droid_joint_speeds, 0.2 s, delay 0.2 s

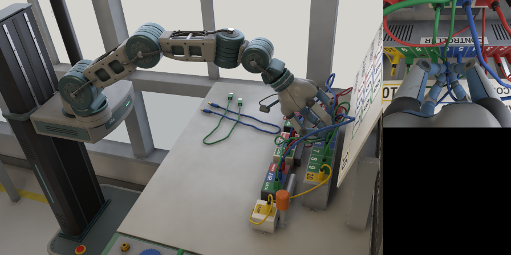R joints 39 -46 54 47 5 37 -42, 881 -48 1000, 67 1 -74, 52 70 48, 7, tips 0 -16 156, 17 0 157, 0 10 156, -9 0 156. Torso joints 578. Base. Camera 938 -900 1634, -37 72 -59, 92 38 -12

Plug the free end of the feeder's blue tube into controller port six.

[0.00, 0.00, 0.00, 0.00, 0.00, 0.00, 0.00, 1.00, 0.000, 0.000, 0.000, 0.000, 0.000, 0.000, 0.000, 0.000, 0.000, 0.000, 0.000, 0.000, 0.000, 0.000, 0.000, 0.00]
